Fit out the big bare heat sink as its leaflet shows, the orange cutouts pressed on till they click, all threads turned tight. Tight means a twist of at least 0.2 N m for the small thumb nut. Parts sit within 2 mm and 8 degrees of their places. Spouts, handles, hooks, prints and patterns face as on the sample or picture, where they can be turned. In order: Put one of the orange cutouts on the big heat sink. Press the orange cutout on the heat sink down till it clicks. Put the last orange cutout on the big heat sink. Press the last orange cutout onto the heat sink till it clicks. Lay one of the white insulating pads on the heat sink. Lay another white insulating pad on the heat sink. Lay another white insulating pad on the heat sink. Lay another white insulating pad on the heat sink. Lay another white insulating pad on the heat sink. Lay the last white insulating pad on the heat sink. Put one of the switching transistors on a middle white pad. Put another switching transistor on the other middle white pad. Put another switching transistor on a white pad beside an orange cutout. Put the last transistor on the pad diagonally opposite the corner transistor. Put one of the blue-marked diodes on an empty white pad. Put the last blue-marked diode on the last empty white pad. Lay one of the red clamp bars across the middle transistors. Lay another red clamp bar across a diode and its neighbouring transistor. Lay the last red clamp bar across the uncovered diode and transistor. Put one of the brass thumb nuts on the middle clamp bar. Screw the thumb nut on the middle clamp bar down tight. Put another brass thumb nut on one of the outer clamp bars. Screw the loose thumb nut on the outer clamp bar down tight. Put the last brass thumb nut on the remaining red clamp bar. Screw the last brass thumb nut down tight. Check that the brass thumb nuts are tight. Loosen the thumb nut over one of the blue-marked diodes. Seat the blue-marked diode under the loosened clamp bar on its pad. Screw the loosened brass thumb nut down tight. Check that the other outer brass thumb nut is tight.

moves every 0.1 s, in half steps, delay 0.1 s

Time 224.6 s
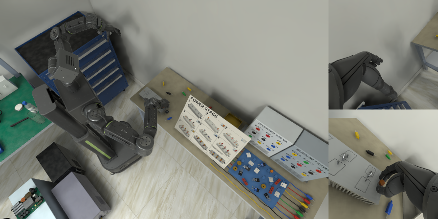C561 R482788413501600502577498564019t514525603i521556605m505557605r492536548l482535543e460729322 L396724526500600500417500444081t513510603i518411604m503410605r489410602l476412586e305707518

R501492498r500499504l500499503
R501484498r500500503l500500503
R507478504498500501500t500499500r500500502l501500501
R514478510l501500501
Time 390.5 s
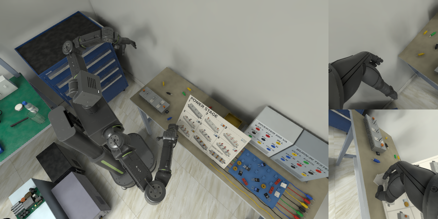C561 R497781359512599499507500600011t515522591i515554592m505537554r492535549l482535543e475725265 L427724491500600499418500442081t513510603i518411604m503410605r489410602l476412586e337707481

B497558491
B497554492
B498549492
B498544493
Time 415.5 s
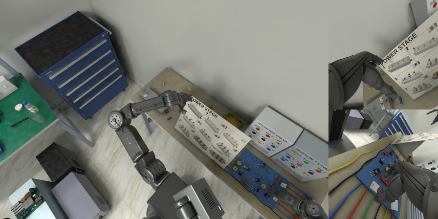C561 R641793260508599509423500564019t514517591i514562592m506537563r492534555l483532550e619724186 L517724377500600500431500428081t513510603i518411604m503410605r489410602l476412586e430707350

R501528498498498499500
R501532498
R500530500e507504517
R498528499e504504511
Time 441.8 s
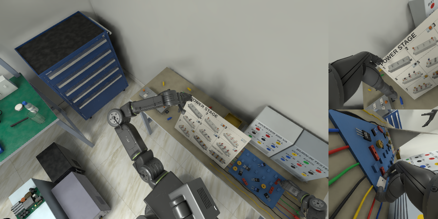C561 R658799278520590539423489563015t514520591i514557592m506538554r492534549l482534544e618736202 L516724378500600499429500430081t513510603i518411604m503410605r489410602l476412586e429707353

R498476499r500501499l500501499
R498474499
R498476499
R498478499
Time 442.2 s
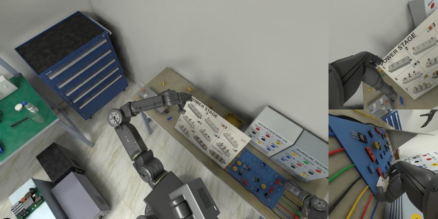C561 R658796278520590539423489563015t514520591i514557592m506538554r492535549l482535544e618735200 L516724377500600500429500430081t513510603i518411604m503410605r489410602l476412586e429707353

hold
hold
hold
hold
R487498509494502504500
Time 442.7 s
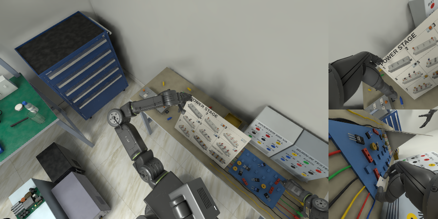C561 R658794278520590539423489563015t514520591i514557592m506538554r492535548l482535543e618734200 L516724377500600500429500430081t513510603i518411604m503410605r489410602l476412586e429707353

R472498522488504507500
R450498541480508510500
R435498553473510514500
R421498564467510518500e508476548
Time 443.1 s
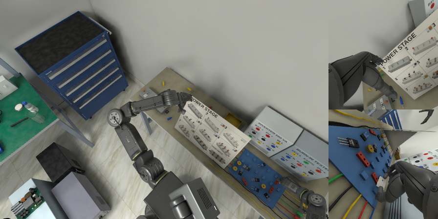C561 R653794282517593532426491566015t514520591i514557592m506538554r492535548l482535543e619733201 L516724377500600500429500430081t513510603i518411604m503410605r489410602l476412586e429707353

R417498567466512520500e510474562
R425502562469510519500
R437508550475510515500
R456516532481506511500
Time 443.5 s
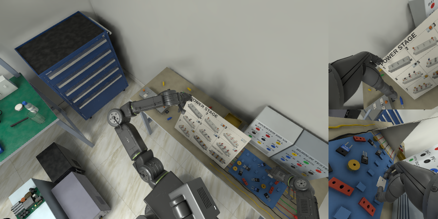C561 R641794292509599514430496572015t514520591i514557592m506538554r492535548l482535543e620729210 L516724378500600500429500430081t513510603i518411604m503410605r489410602l476412586e429707353

R471524519488504507500
R485526508
R495524502
R498520499
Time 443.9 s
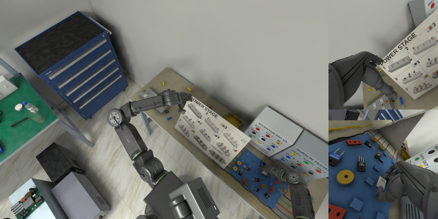C561 R635798296504600505433499574015t514520591i514557592m506538554r492535548l482535543e620730216 L516724378500600500429500430081t513510603i518411604m503410605r489410602l476412586e429707353

R499514497
R498510499
R499506497t500503499i500496499
Rt500501500i500499500
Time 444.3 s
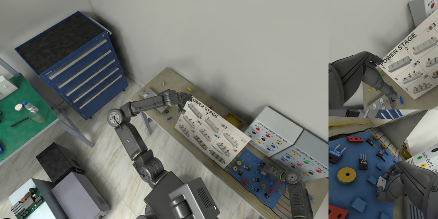C561 R635801296504600505433499574015t514520591i514557592m506538554r492535548l482535543e620731217 L516724378500600500429500430081t513510603i518411604m503410605r489410602l476412586e429707353

Rt500499500i500501500
Rt500498500i500502500
Rt500497500i500503500
Rt500497500i500503500
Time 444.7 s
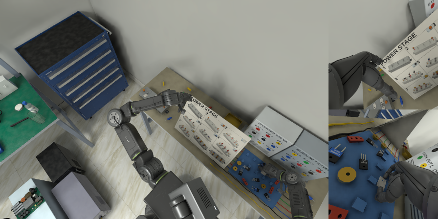C561 R635801296504600505433499574016t514519591i514558592m506538554r492535548l482535543e620732217 L516724378500600499429500430081t513510603i518411604m503410605r489410602l476412586e429707353

Rt499496500i499505500
Rt499496500i499505501
hold
Ri500503501
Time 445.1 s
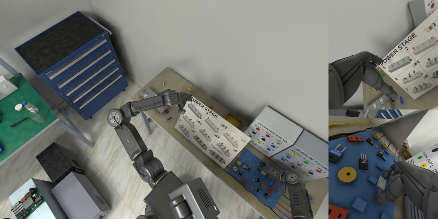C561 R635801296504600505433499574022t513515591i514562592m506538554r492535548l482535543e620732217 L516724378500600499429500430081t513510603i518411604m503410605r489410602l476412586e429707353

Rt500501500
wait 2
R498488499500508500500
R498476499499520502500t501503500i500499500m500499508r500499507l500498507
R498472499499540502500t500503499i500496499l501498506e503472470
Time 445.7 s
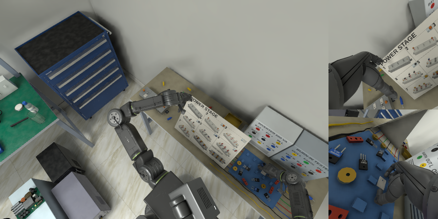C561 R635800296504600505434499575023t513515591i514564592m506538555r492535549l482535544e620732216 L516724378500600499429500430081t513510603i518411604m503410605r489410602l476412586e429707353

R498478499497560501500t500505499i500494498m500499503r500500503l500499503e503466466
R498484499497574501500t500501500i500499500m500500502r500500502l500500502e502458468
R498486499499580502500e499452473 Le502494501
R498488499501580503500e499446484
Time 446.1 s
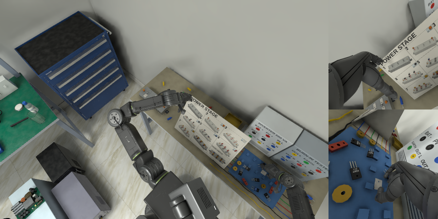C561 R635797296504600502458500591016t513519590i514559591m506536561r492534554l482533549e620726211 L516724378500600499429500430081t513510603i518411604m503410605r489410602l476412586e429707353

R498490499500580504500e499456493
R496488500500580504500e498470490
R496488500500580504500e499494488
R497488501501580503500
